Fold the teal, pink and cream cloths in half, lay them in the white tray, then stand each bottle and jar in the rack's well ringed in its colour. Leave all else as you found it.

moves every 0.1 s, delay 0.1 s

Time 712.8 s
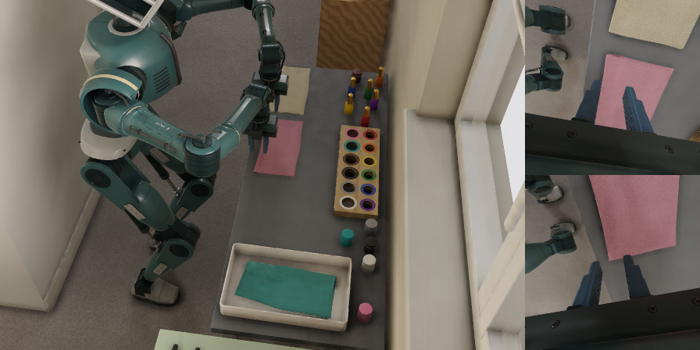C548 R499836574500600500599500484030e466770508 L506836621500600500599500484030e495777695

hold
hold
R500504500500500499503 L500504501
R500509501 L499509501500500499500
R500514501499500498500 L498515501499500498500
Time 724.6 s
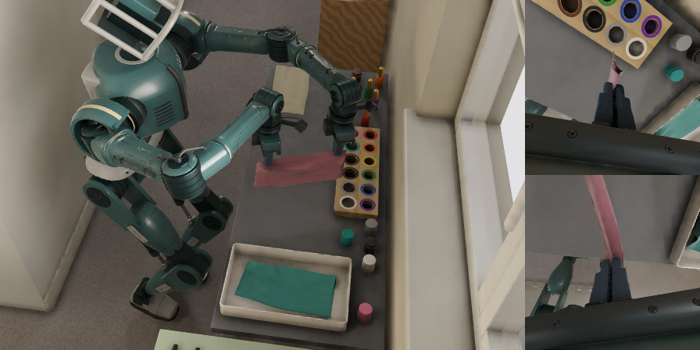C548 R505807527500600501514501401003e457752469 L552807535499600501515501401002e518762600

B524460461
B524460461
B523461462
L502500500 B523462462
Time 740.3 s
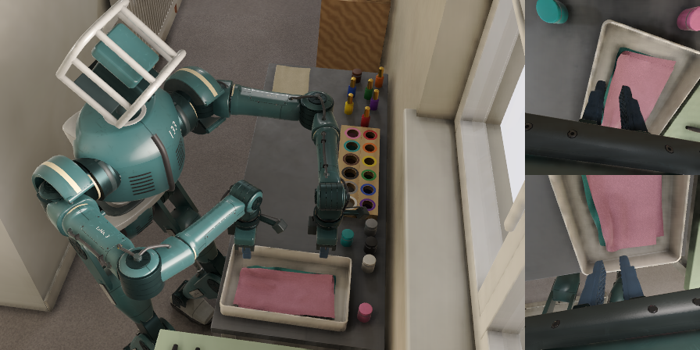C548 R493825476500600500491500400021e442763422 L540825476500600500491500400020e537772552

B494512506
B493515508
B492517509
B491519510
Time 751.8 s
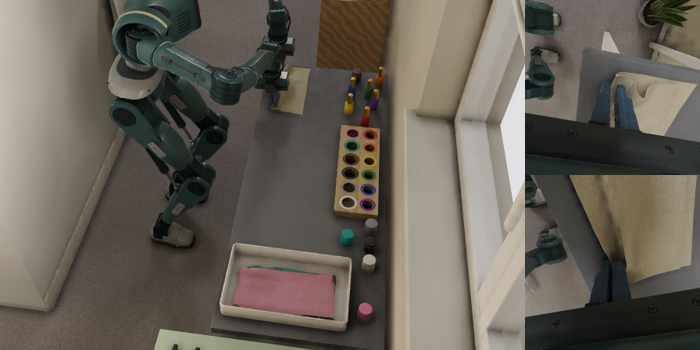C548 R511853646505600499598495482003e477778581 L515852692505600499598495483007e503786766

R502498498500500501500 L504498501501500501500
R503492498 L506493500
R503484498500500502500 L508486499500500502500
R503477498500500503500 L509480499500500502500
R503475499500500503500 L509477499501500503500
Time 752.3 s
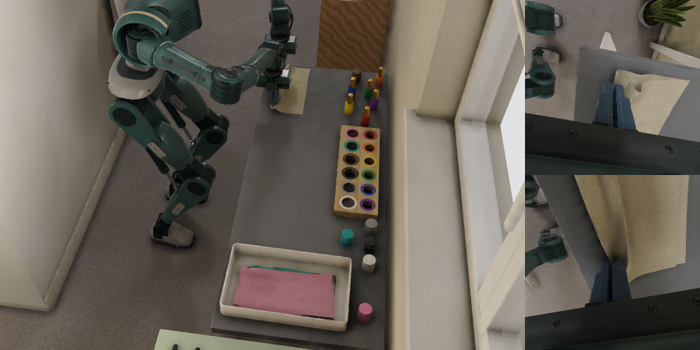C548 R512849645503600499598497482002e477775580 L518848691503600499598497483002e504784765

R503475499500500503500 L508476499
R503476499 L507476499
R504475499 L506476499500500501500
R505475498 L506476499
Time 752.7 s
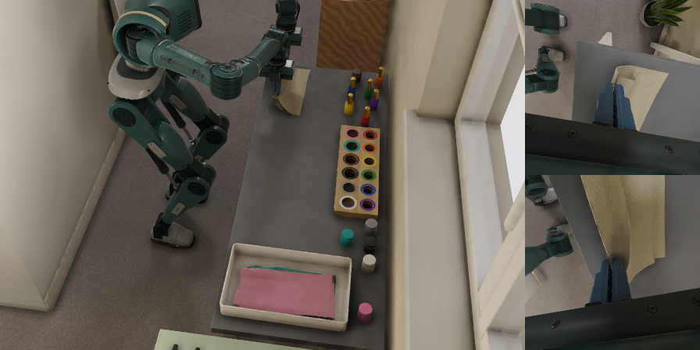C548 R513838645500600500598500482002e477771580 L521838691500600500598500482002e505779764

R506475498 L506476499
R505476498 L505475499
R504477499e500494501 L505476500e501485498
R504476499e500486502 L507476499500501500500
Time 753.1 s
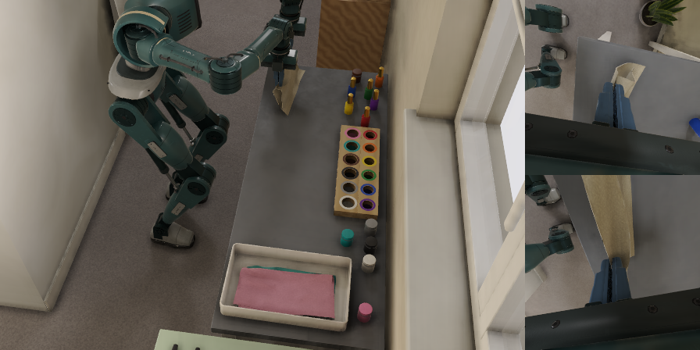C548 R515829644500600500598500482002e477767580 L523829690500600500598500482002e506776763

R503477499500502500500 L509477499500502500500
R502477500500506500500 L511477498500505500500
R501480500500508500500 L512480498500508500500
R500480500500509500500 L514480497500510499500
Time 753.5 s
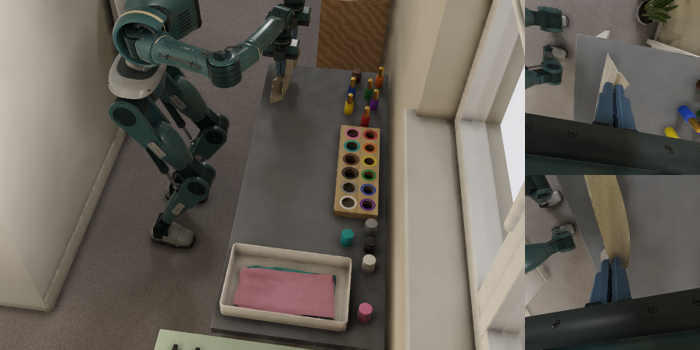C548 R517819644500600500598500478002e476762581 L527819690499600500598500479002e506770762

R499482501500509500500 L515480497500510499500
R499484501499510501500 L515484497501510500500
R499487502499511501500 L515487496501510500500
R499491502500511500500 L514491495500511500500
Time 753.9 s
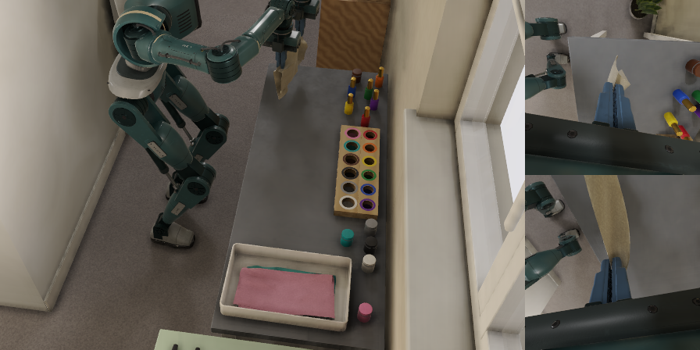C548 R517810645500600500593500463002e476757582 L534810688500600500593501463002e507766757

R498493502500511500500 L514492494500512499500
R498494501500512500500 L514494494500512499500
R498496501500512500500 L514496493500511500500
R497497501500512500500 L513497492500511500500
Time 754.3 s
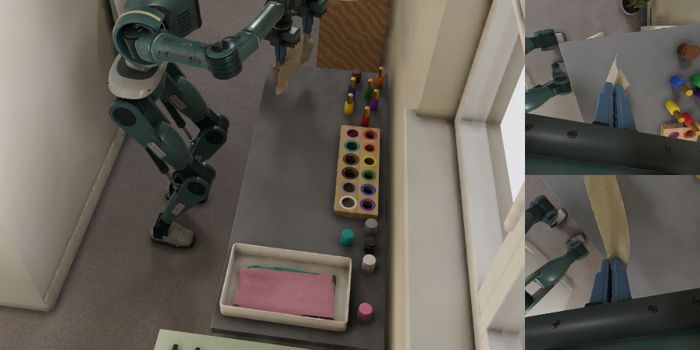C548 R516807646500600500585500448002e476756582 L540807685500600500585500448002e508765752

R496498500500511500500 L512498490500511499500
R496499500500511500500 L511499490500511499500
R497500501500511501500 L511500490500512500500
R497501502500512501500 L511501490500512500500
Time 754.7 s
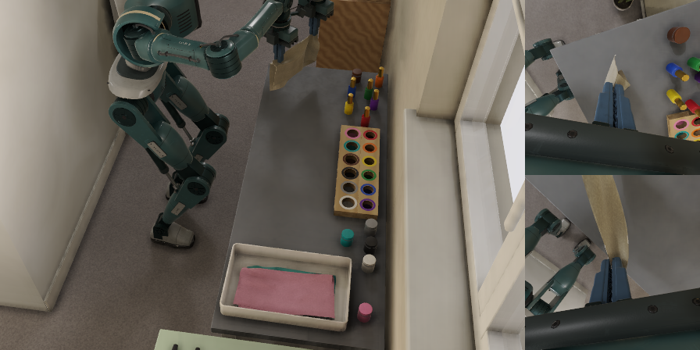C548 R515806646500600500576500435002e476755582 L544806681500600500576500434002e509764745

R497501503500512500500 L511501491500511499500
R497500504500511500500 L510500491500511499500
R497500505500511500500 L510499492500512499500
R498501505500512500500 L510500492500511500500
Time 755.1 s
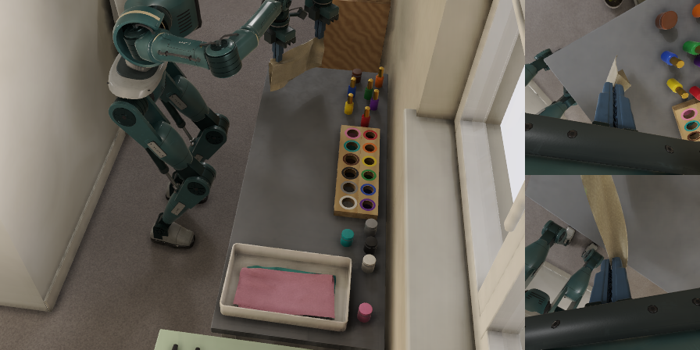C548 R514806648500600500563500423002e476754583 L549807677500600500563500422002e510764739

R499501506499511500500 L510500492500511500500
R499500506499511501500 L510500492500511499500
R499500507500511501500 L510500492500512499500
R500500507500512500500e502495506 L509500492500512499500
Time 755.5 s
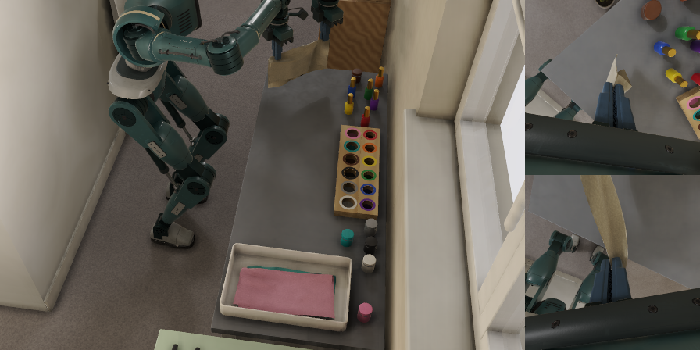C548 R513806650500600500549500413002e477753585 L553806673500600500549500413002e509764733

R500500507500511500500e502495506 L509500492500511499500
R500500506500509500500e502497505 L508500493500509499500
R500501505500507500500e501497503 L505500495500506500500
Re501499502 L503500498501503500500
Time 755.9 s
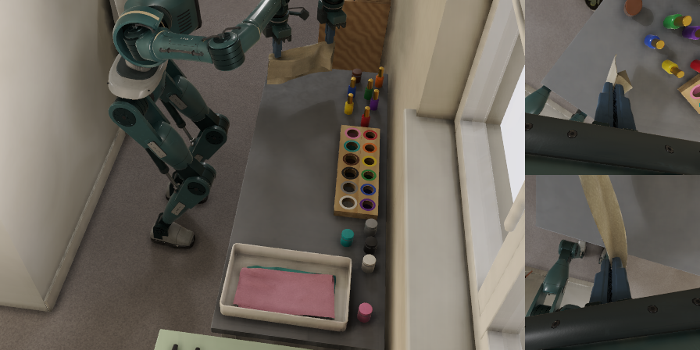C548 R514806653500600500536500407002e478752587 L556807670500600500536500407002e509763727

R499500501
L501500500500500499500
hold
hold
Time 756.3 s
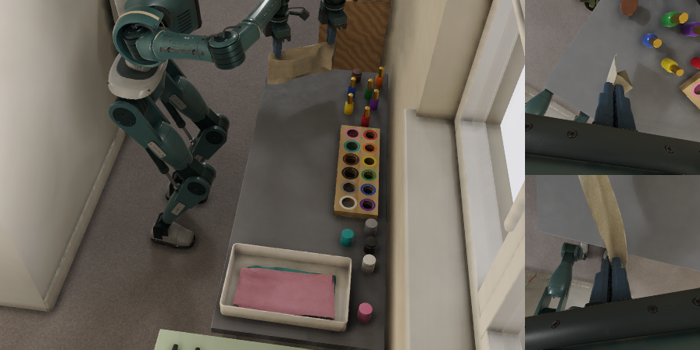C548 R514806653500600500534500406002e478752587 L557807670500600500534500406002e509763726

hold
hold
hold
hold
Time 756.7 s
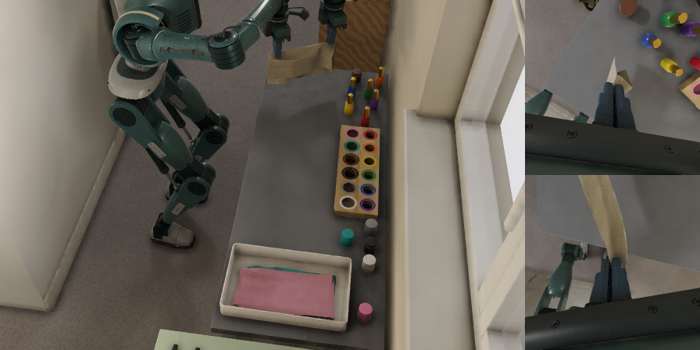C548 R514806653500600500534500406002e478752587 L557807670500600500534500406002e509763726

B500499500
B501497499
B503495497
B504493495
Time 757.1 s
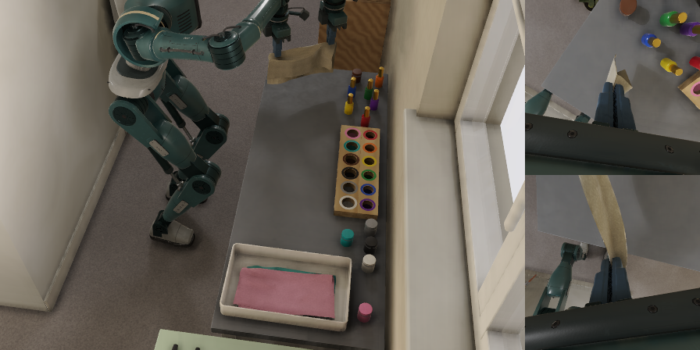C548 R514806653501600500534500406002e478752586 L557806669500600500534500406002e509763725

B505490494
B506487493
R499500499 B507484492
B509482490
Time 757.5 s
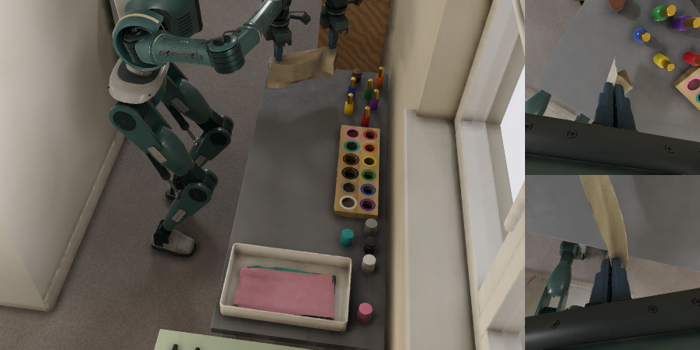C548 R514806646501600500532500405002e477752579 L558806661500600500532500405002e511763717

B510480489
B511479488
B511476487
B512474485
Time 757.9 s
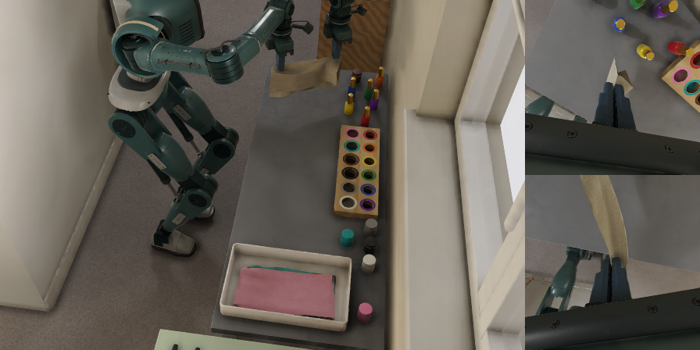C548 R516806635500600500530500404002e477752570 L560807649500600500529500404002e514763708

B513472484
B515470483
B515468483
B516467482
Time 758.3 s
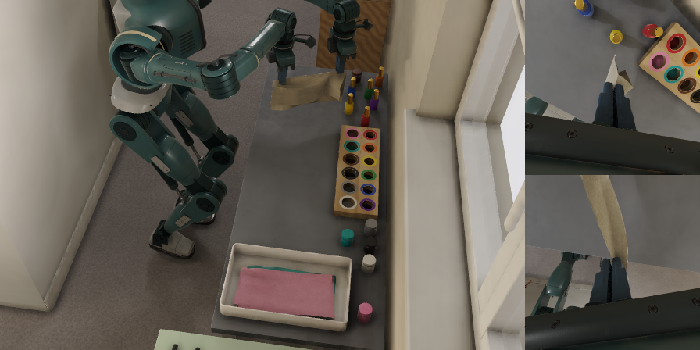C548 R517806615500600500524500403002e474752550 L562807627500600500524500403002e520763685

B516465481
B517464480
B518462479
B518462478
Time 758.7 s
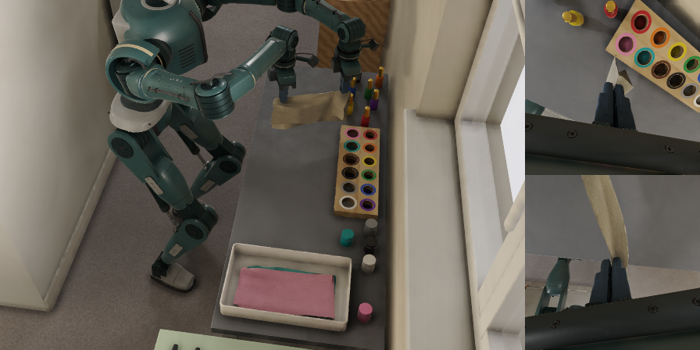C548 R517806596500600500520500402002e472752535 L562807605500600500519500402002e523763668

B518461478
B519460478
B519459478
B520459477
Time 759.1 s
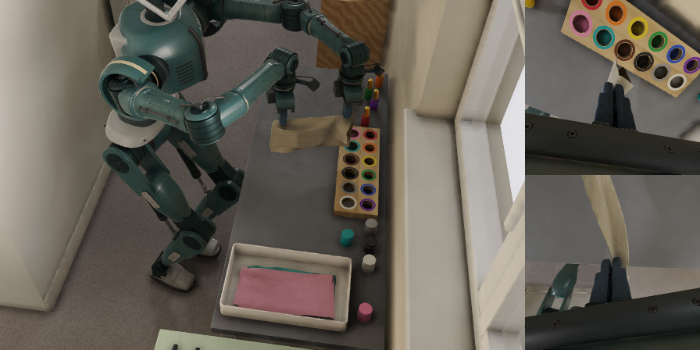C548 R516806568501600500512500401002e465752508 L561807574500600500512500401002e528763637

B520459477
B520459477
B519458477
B519458477
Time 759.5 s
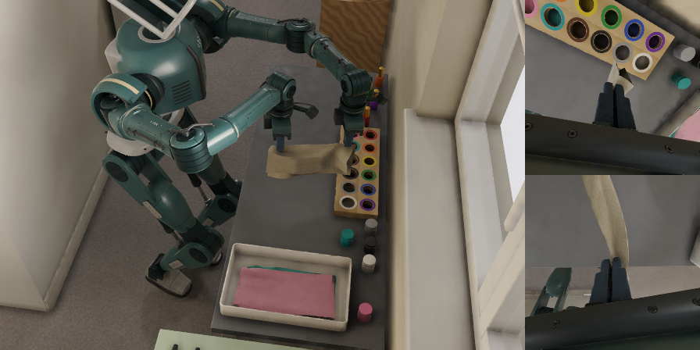C548 R513806542500600500505500400002e458752486 L559807545500600500505500400002e529763610

B519459477
B519460477
B519461478
B518461479
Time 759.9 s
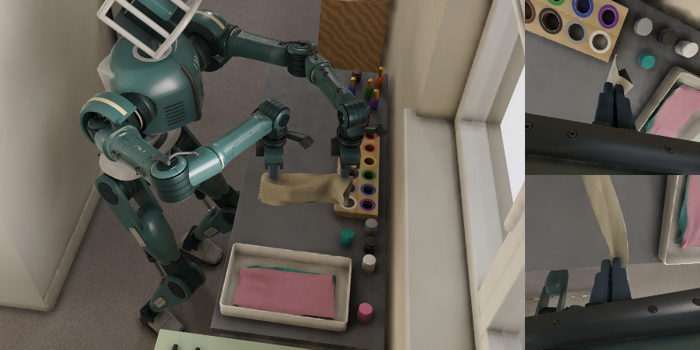C548 R508806517500600500499500400002e450752465 L554807517500600500499500400002e529763584

B518462479
B517463480
B517465480
B516466481
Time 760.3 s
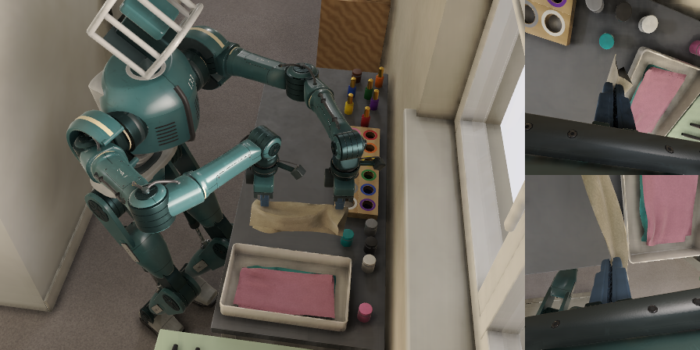C548 R502806494500600500493500400002e441752446 L548807491500600500492500400002e527763560

B515468482
B514470483
B514471484
B513473485
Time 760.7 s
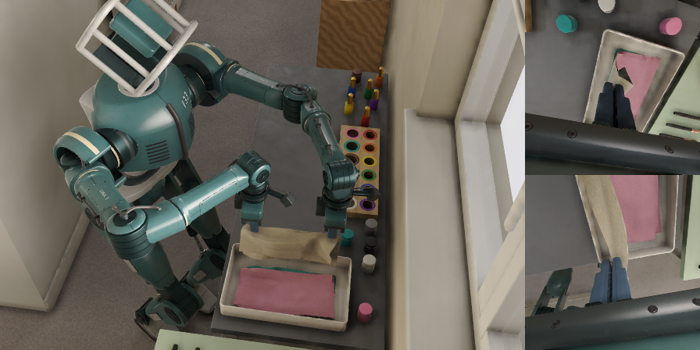C548 R496806475500600500487500401002e433752431 L541807470500600500487500401002e524763540

B512475486
B511478487
B510480489
B509481490
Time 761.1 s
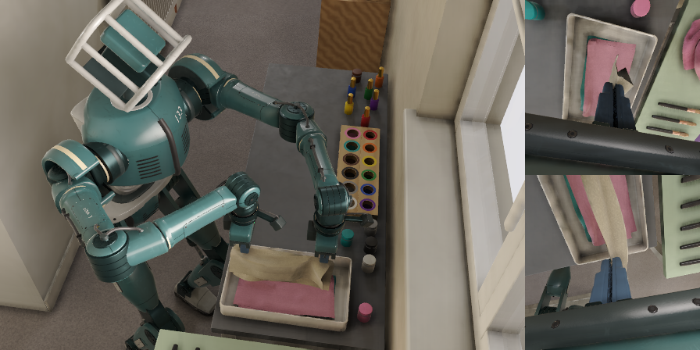C548 R491806461500600500483500401002e426752420 L536807454500600500483500401002e522763525

B508484491
B507487493
B505489494
B504491495
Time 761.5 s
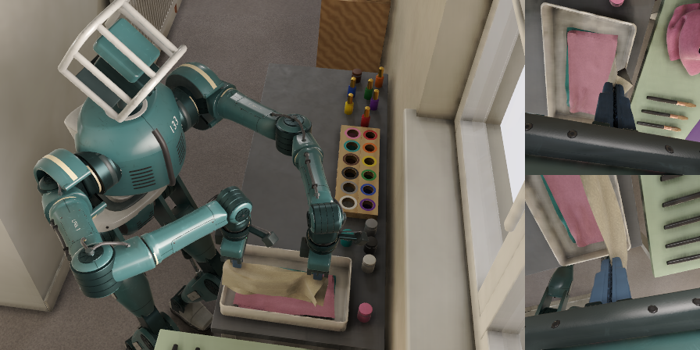C548 R487806452500600500481500402002e422752413 L532807444500600500481500402002e520763516

B503494496
B502497498
hold
hold
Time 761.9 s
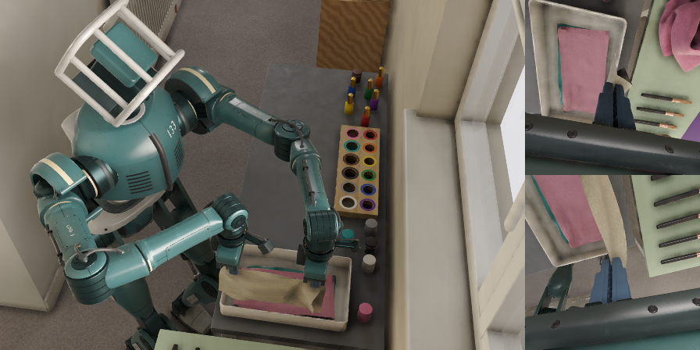C548 R486806449500600500480500402002e421752411 L531807440500600500480500402002e520763514

hold
hold
R500500500500500500500 L500500500500500500500
hold
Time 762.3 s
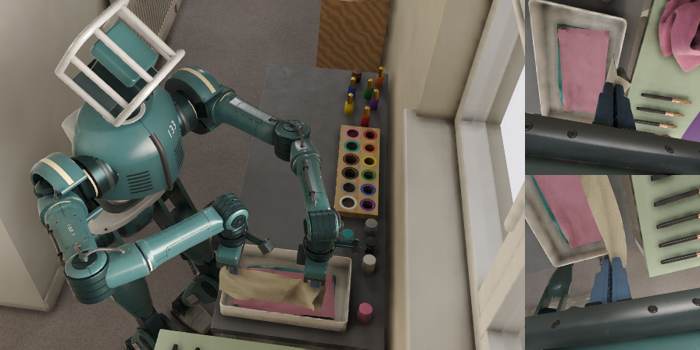C548 R486806449500600500480500402002e421752411 L531807440500600500480500402002e520763514

hold
hold
hold
hold
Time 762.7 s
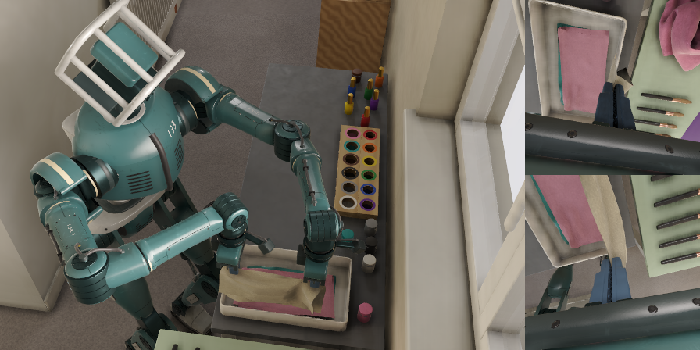C548 R486806449501600499480500402002e421752411 L531807440500600500480500402002e519763514

hold
hold
hold
hold
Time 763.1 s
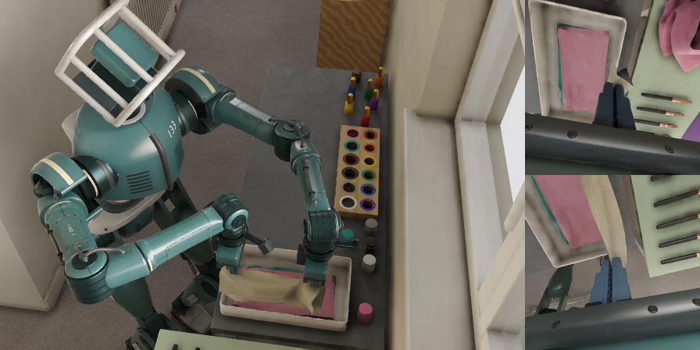C548 R486806449501600499480500402002e421752411 L531807440500600500480500402002e519763514

hold
hold
hold
hold
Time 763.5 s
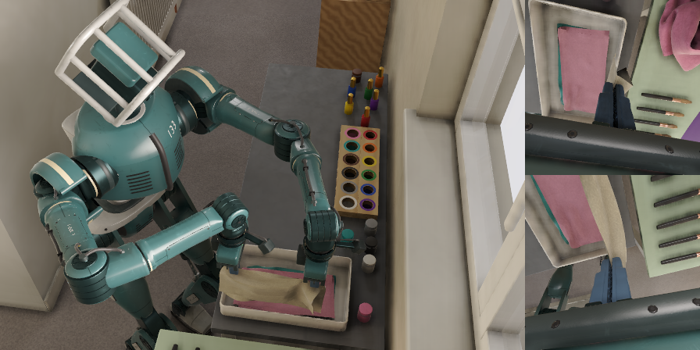C548 R486806449501600499480500402002e421752411 L531807440500600500480500402002e519763514

hold
hold
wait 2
R501503500 L502503500
R503507501 L503507501
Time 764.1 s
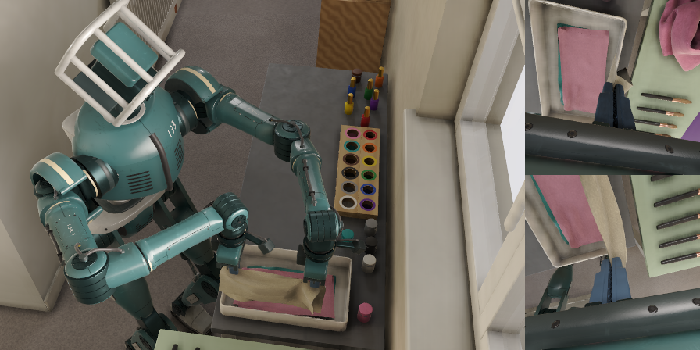C548 R486807449501600499480500402002e421752411 L531807440500600500480500402002e519763514

R505511501 L505511502500499500500
R507513502500499500500 L507513502
R508515502500498500500 L507514502500499500500
R508515501 L506514503500499500500
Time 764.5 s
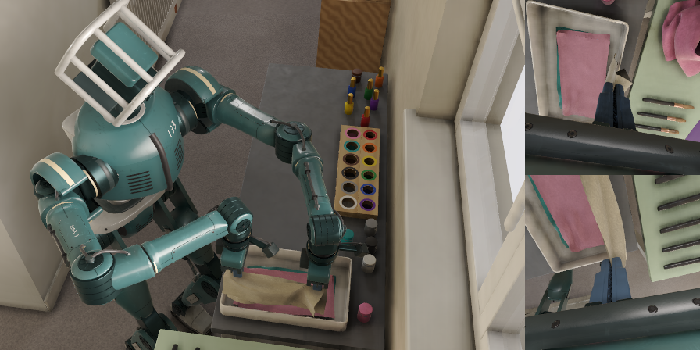C548 R489812449500600499481500402002e424754412 L533812441500600500481500402002e520766514

R507515501501499500500 L506515503500499500500
R507514502 L505515502500499500500
R506515503499499500500 L505515503499499500500
R505514504498499501500 L504515505498499500500
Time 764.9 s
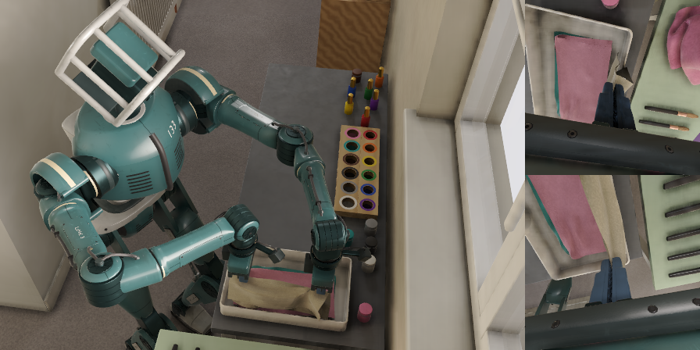C548 R492818450500600500482500402002e427758413 L536818442500600500482500402002e522770516

R504514506497500501500 L503514507497500500500
R503514507497500500500 L502513507496500501500
R502513508496500500500 L502513508495500501500
R501512509495500501500 L502513509495500501500
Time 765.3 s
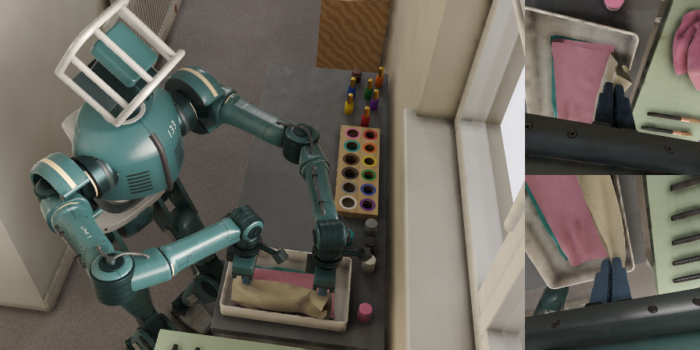C548 R493824453499600495483495402002e431759415 L537824445499600494483494402002e527774523

R501512510494500501500 L502512510495500501500
R502512510494500501500 L502511510495500501500
R502511510495500501500 L501512510495500501500e510505522
R502511510495500501500 L502512510495500501500e509505522
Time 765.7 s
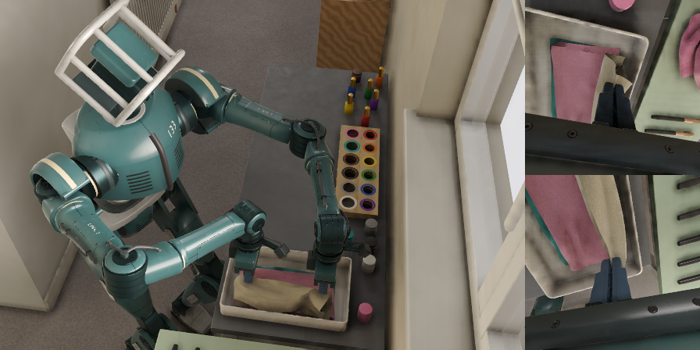C548 R494829457498599487483487402002e435760418 L537828449498599488483488402002e530777529

R502511511495501501500 L502511511495500501500
R502510511495501501500 L502510511495500502500
R502510511495500501500 L502511511495500501500
R502510511495500501500 L503510511495500501500
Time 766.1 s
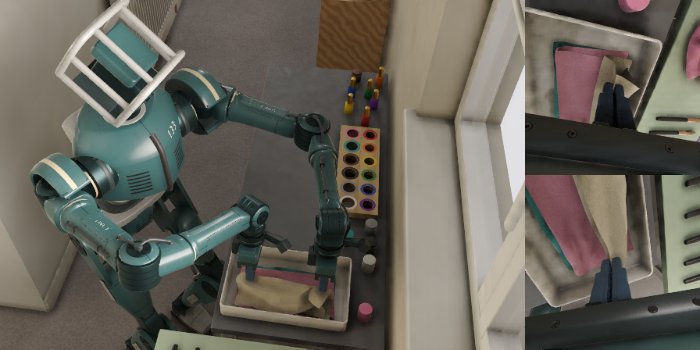C548 R494833461496598480482480404002e440761423 L538833454496598480483480403002e534780538

R502510511495500501500 L502510512495500501500
R502510511495500501500 L502510512495500501500
R502510511495500500500 L502511511495500501500
R502510512495500500500 L503510511495500501500
